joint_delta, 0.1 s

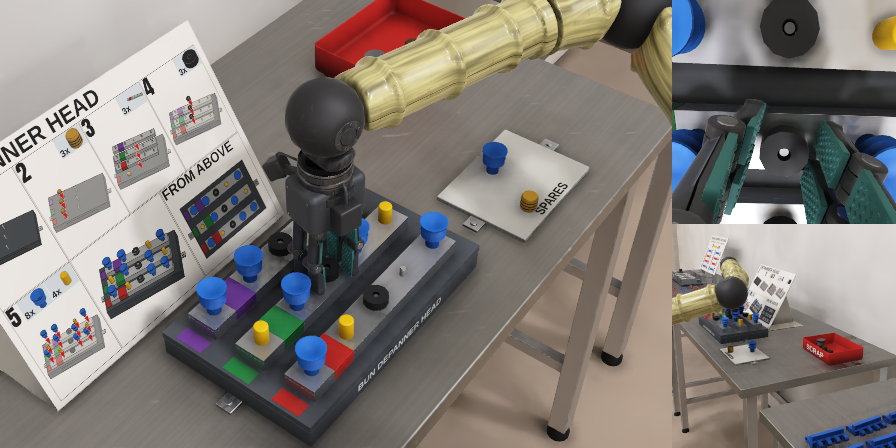R joints 115 46 79 108 -71 -92 -90, 687 -173 932, 0 0 -100, -49 -87 0, 38. Torso joints 429. Base. Camera 343 642 1871, 27 -66 -70, -93 -38 0

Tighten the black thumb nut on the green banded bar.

R480502525501491487247500 B500500500
